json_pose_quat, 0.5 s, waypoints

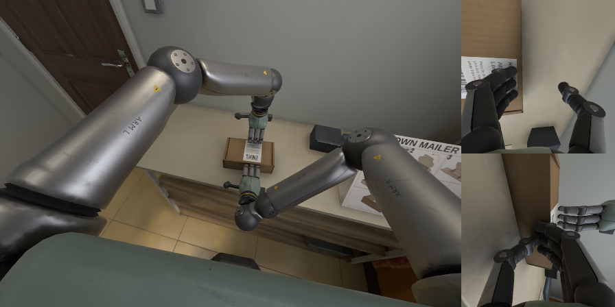R 514 -8 847, 95 0 -30, 30 0 95, 0, tips 0 -7 145, 23 3 146, 0 7 147, -23 4 146. L 692 -7 893, 22 1 -98, 98 3 22, 72, tips 0 44 145, 23 -43 147, 0 -45 146, -23 -43 147. Base. Head 10 52. Camera 128 12 1445, 60 11 -79, 17 -99 0
{"right": {"position": [0.514, -0.008, 0.847], "rotation": [0.417, 0.569, 0.573, 0.417], "gripper": 0.000, "thumb": [0.000, -0.007, 0.145], "index": [0.023, 0.003, 0.146], "middle": [0.000, 0.007, 0.147], "ring": [-0.023, 0.004, 0.146]}, "left": {"position": [0.692, -0.007, 0.893], "rotation": [0.077, 0.693, 0.712, 0.079], "gripper": 0.072, "thumb": [0.000, 0.044, 0.145], "index": [0.023, -0.043, 0.147], "middle": [0.000, -0.045, 0.146], "ring": [-0.023, -0.043, 0.147]}, "base": [0.000, 0.000, 0.000], "head": [0.173, 0.909]}

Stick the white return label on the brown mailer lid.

{"right": {"thumb": [0.000, -0.004, 0.143], "index": [0.023, 0.002, 0.146], "middle": [0.000, 0.004, 0.146]}, "left": {"position": [0.672, -0.007, 0.890], "rotation": [0.081, 0.693, 0.712, 0.083], "gripper": 0.068, "thumb": [0.000, 0.045, 0.145], "middle": [0.000, -0.040, 0.147]}, "head": [0.171, 0.911]}
